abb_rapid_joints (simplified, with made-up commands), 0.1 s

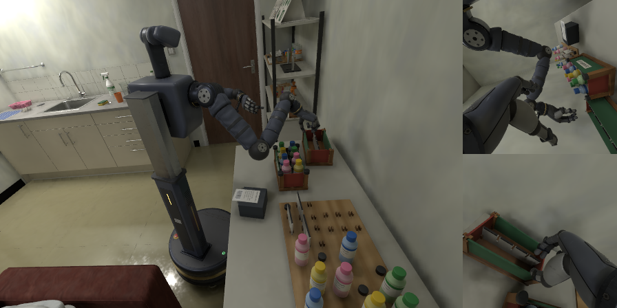R joints -15 42 39 115 15 -96 55, 345 -620 989, 4 -3 -100, 27 -96 4, 28, tips 15 25 124, 23 69 126, 6 68 125, -10 40 66, -21 39 60. L joints 74 -13 -95 54 -14 59 11, 387 -332 1074, -4 -96 -28, 98 1 -18, 96, tips 15 12 123, 21 -106 124, 4 -106 125, -13 -107 122, -28 -104 102. Torso joints 772. Base. Camera -756 -765 1572, 73 42 -54, 42 -90 -13
T_ROB_R: MoveAbsJ [-15.5,42.1,39.0,114.7,15.1,-96.5,54.5], v10, fine, tool0;
T_ROB_R: g_MoveTo 28.0;
T_ROB_R: Set_thumb [14.7,25.3,123.9];
T_ROB_R: Set_index [23.5,68.7,125.8];
T_ROB_R: Set_middle [6.1,67.9,124.9];
T_ROB_R: Set_ring [-9.7,40.5,65.6];
T_ROB_R: Set_little [-21.4,39.2,59.5];
T_ROB_L: MoveAbsJ [73.7,-13.3,-94.9,54.3,-14.0,59.0,10.8], v10, fine, tool0;
T_ROB_L: g_MoveTo 96.0;
T_ROB_L: Set_thumb [15.1,12.0,123.1];
T_ROB_L: Set_index [21.1,-105.7,124.2];
T_ROB_L: Set_middle [4.0,-106.2,125.3];
T_ROB_L: Set_ring [-12.5,-106.9,121.5];
T_ROB_L: Set_little [-28.1,-104.4,102.2];
Set_torso [772.4];
Set_base [0.0,0.0,0.0];

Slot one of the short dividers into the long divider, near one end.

T_ROB_R: MoveAbsJ [-22.1,41.2,50.7,119.3,20.6,-98.7,48.7], v500, fine, tool0;
T_ROB_R: g_MoveTo 27.8;
T_ROB_R: Set_thumb [14.7,25.1,124.0];
T_ROB_R: Set_index [23.5,68.6,125.8];
T_ROB_R: Set_middle [6.1,68.3,124.7];
T_ROB_R: Set_ring [-9.7,40.3,65.9];
T_ROB_R: Set_little [-21.1,39.3,59.4];
T_ROB_L: MoveAbsJ [73.7,-13.2,-94.9,54.3,-14.0,58.9,10.7], v10, fine, tool0;
